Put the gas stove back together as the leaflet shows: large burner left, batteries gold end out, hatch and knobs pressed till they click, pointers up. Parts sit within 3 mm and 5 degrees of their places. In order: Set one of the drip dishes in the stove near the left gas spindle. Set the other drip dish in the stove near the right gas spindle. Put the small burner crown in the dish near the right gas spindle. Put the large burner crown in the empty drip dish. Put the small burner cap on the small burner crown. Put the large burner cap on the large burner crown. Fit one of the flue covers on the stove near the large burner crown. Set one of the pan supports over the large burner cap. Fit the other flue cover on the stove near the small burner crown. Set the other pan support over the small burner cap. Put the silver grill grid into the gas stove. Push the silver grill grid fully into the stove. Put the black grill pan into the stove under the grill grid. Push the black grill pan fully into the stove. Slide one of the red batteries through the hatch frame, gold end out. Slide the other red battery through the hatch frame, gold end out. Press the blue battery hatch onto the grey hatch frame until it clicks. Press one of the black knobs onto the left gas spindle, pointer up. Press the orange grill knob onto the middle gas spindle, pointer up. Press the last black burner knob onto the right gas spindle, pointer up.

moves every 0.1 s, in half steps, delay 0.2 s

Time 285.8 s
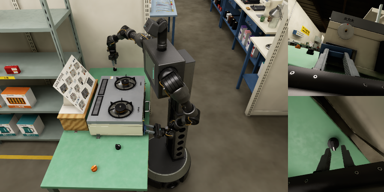C540 R411798731500600500554500584028e454695699 L493803510412453489492492599039e578769506

L483498493499494502500
L481496493
L479496494499494502500
L477496494499494502500
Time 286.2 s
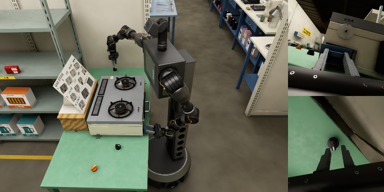C540 R411798731500600500554500584028e454695699 L493803510413452489491492599039e577769508

L475496493501496502500
L473496494
L473496494499496502500
L470496496499498502500
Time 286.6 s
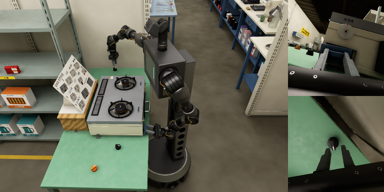C540 R411798731500600500554500584028e454695699 L493803510413452490493493599039e577769507

L468496495502498501500
L466496495
L464496494502496501500
L462496494
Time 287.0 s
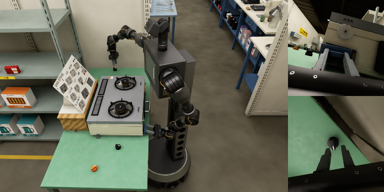C540 R411798731499600500554500584028e454695699 L492803510413451492495493600039e576770506

L462494495501496502500
L460494495
L464494494
hold
hold
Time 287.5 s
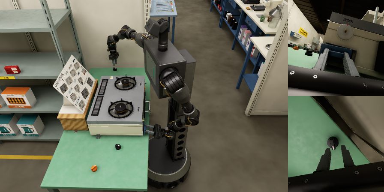C540 R411798731499600500554500584028e454695699 L492803510413451492495493600039e576770506

hold
L492502498500500500500
L488498497500498500500
L489496495500496500500
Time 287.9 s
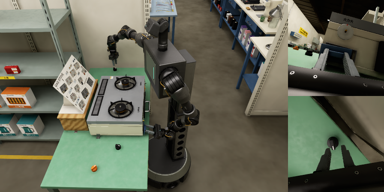C540 R411798731499600500554500584028e454695699 L492803510413451493495493600039e576770506

L493494494501496502500
L504496495
L505496495
R497500497
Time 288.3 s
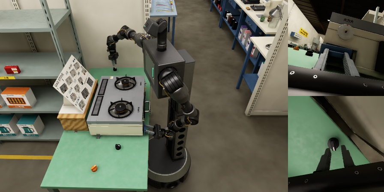C540 R410799731500600500554500584028e454695699 L492803510413451492495494600039e577769506

hold
L502500501
R502498501
hold
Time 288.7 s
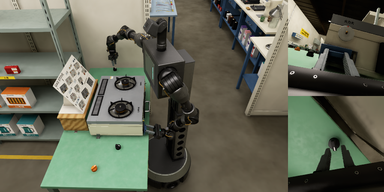C540 R410799731500600500554500584028e454695699 L493802509414450491493493600039e577769507

L502500501
L507498506497506497500
L513498512493510494500
L519498514491514493500
L519498514491512495500
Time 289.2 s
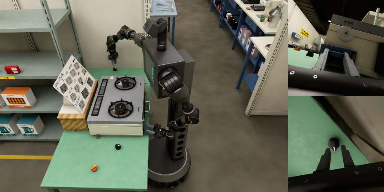C540 R410798731500600500554500584028e454694699 L494802510413451492494493600039e578769506

L514498510493508496500
hold
L499500502500502500500
hold
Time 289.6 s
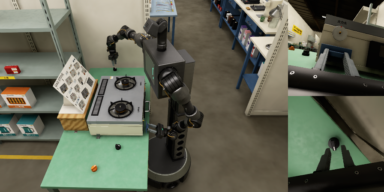C540 R410798731500600500554500584028e454694699 L497802512411454501502499600039e582768497

hold
L494502498500496492500
L488502499500492485500
L486502498502492480500
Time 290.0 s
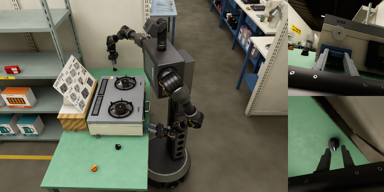C540 R410798731500600500554500584028e454694699 L497802513411454502503500600039e582768497

L486502498501492482500
L492502498499496487500
hold
hold
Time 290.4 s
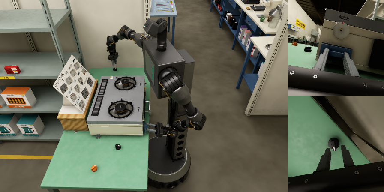C540 R410798731500600500554500584028e454694699 L494802512406465497497499600039e584767492

L500500500
hold
L498500501
L494500500
L491500502
L492500500
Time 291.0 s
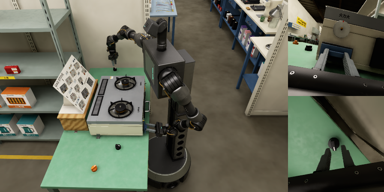C540 R410798731500600500554500584028e454694699 L494802512406467497497500600039e584766491

L493498502500498500500
L497494503
L498492506
L498492508
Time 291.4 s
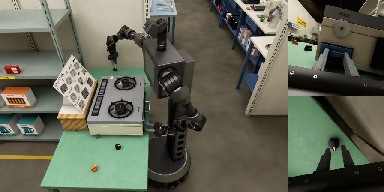C540 R410798731500600500554500584028e454694699 L492802512406467496496499600039e583767491

L497492510501502502500
L495492509502506507500
L493492509503508513500
L492494508503510518500
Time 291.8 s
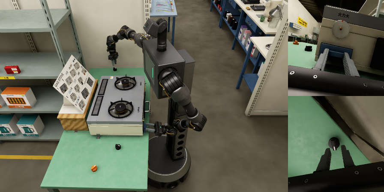C540 R410798731500600500554500584028e454694699 L493802513405468496496500600039e584767490

L492494508503508518500
L492494508502508515500
L492494506503506513500
L490496506503504511500
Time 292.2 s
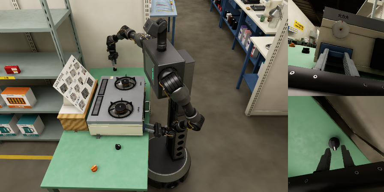C540 R410798731500600500554500584028e454694699 L492802513408460500500500600039e581768493

R499504502 L488496505
L484496506501500504500
L480496505
L476496506
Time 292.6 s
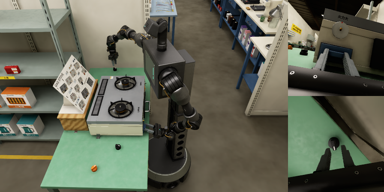C540 R410798731500600500554500584028e454694699 L492802513411455502502499600039e578769496

L471496506
L467496505
L463496506
L493500502500500500500
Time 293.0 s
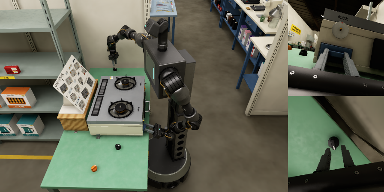C540 R411798731500600500554500584028e454694699 L492802513411454502503500600039e578770496

L493498504
hold
hold
R500498500
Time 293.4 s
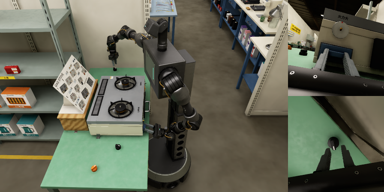C540 R410798731500600500554500584028e454695699 L491802513411455503503500600039e578769495

hold
L496500501500500500500
hold
R498502499
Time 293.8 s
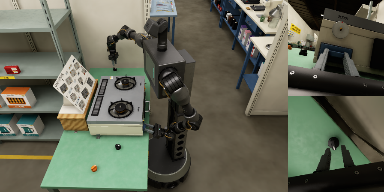C540 R411798731500600500554500584028e454695699 L491802513411455503503500600039e578770495

hold
hold
L500500500500500500500
hold
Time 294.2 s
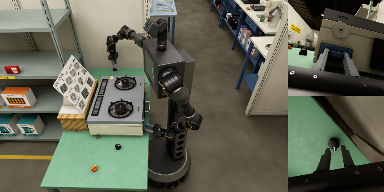C540 R410798731500600500554500584028e454695699 L491802513411455503503500600039e579769495

hold
hold
L500500500500500500514
hold
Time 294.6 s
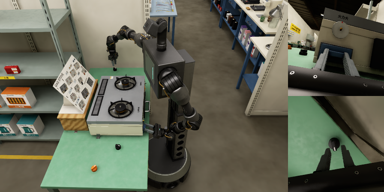C540 R410799731500600500554500584028e454695699 L491802513411455503503500600039e579769494

hold
L498500499
L506500500499498502500
L531498500
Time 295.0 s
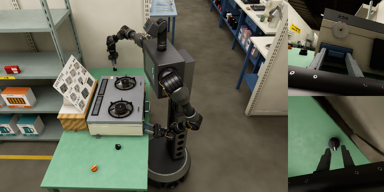C540 R410798731500600500554500584028e454695699 L492802513411455503503500600053e579769495

L551498496492498498500
L548502476476498489500
L531502457460498480500
L518502445449498475500
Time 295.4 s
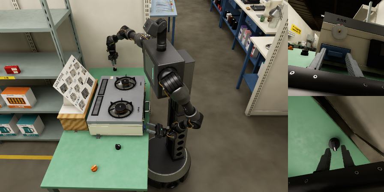C540 R410799731500600500554500584028e453695699 L497802512411455503502502600053e582768496

L508500440445500474475
L500498442442504476500
L490494445442506477500
L483492450441508481500
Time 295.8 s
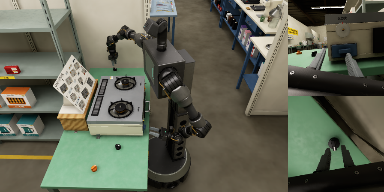C540 R410798731500600500554500584028e453695699 L501802504406470512503529596053e586762469

L477490450440510483500
L470488452440512483500
L464488457440514483500
L461488462442516486500
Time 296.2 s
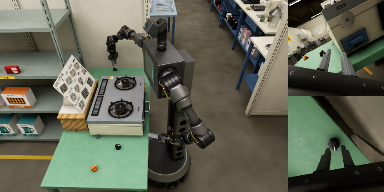C540 R410799731500600500554500584028e453695699 L499801493403492524514564576028e582751442

L460486466441518488500
L457486469443518490500
L454488471443518490500
L453488474443520490500
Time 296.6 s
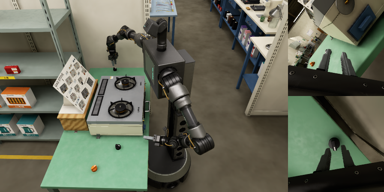C540 R410799731500600500554500584028e453695699 L490798484407518533530588536028e574738424

L453488476443522488500
L450488478443524488500
L450490478443524488500
L451492482445526489500
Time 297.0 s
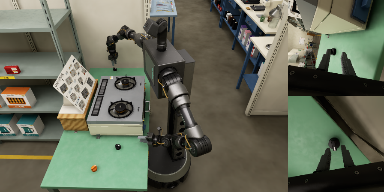C540 R410799731500600500554500584028e454695699 L482796479413535535538593499028e566729414

L450492484447526487500
L452494487447528487500e445488482
L451496488448530485500
L451498490449532484500
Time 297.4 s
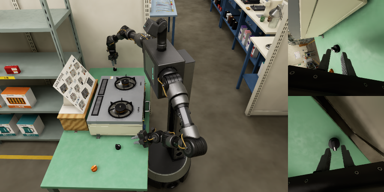C540 R410799731500600500554500584028e454695699 L471794475424558530541578452028e558724409

L450498492451532482500
L449500496452534480500
L452504499452536478500
L452510501455538477500
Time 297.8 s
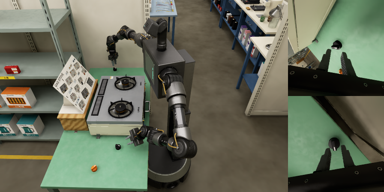C540 R410799731500600500554500584028e453695699 L462793473435573522535554423028e543724407

L455516506457538475500
L461522512460538472500
L469522514464536473500e348490553
L485514510478522481500e405486536
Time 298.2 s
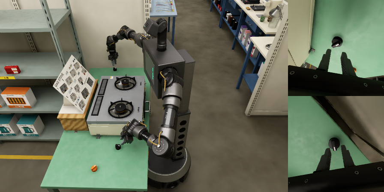C540 R410799731500600500554500584028e453694699 L450795473452587509515518403028e515726411

Le463492514
hold
hold
L502502499500500500500
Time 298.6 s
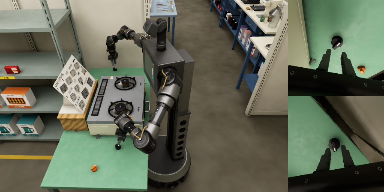C540 R410799731500600500554500584028e453694699 L446797475464593501499501400028e495724418

hold
L498502499500508500500
L499502498499528498500
L499508496499546498500
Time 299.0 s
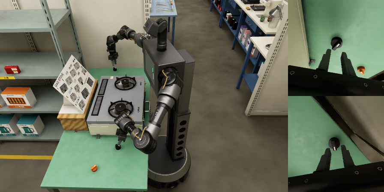C540 R410798731500600500554500584028e453695699 L446798474464593501499501400028e495725418

L497518495500552500500
L490528497502544501500
L485538502499524502500
L484544506500508500500
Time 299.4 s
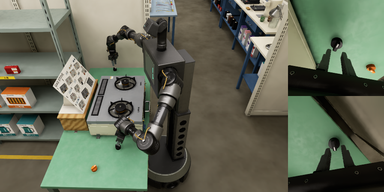C540 R410799731500600500554500584028e453695699 L446799474467594509473500404028e501724415

L487540509500502500500
L490530506
hold
hold
